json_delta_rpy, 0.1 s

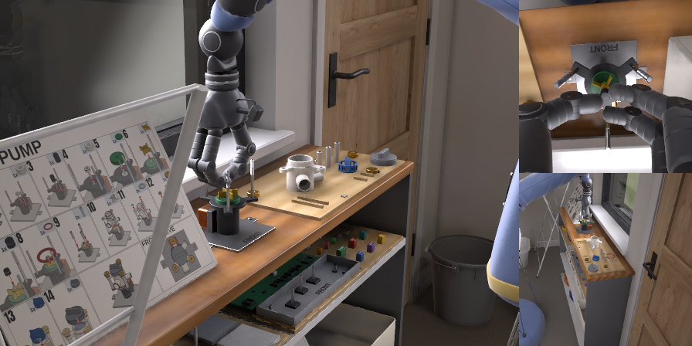R 649 207 963, 0 -1 -100, 8 100 -1, 2, tips 0 -15 159, 15 13 161, -15 8 159. Camera -175 1274 1427, 54 -78 -32, -82 -57 0

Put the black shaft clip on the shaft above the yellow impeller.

{"arm": {"position": {"x": -0.3, "y": 0.8, "z": -1.1}, "grip": 0.00}}
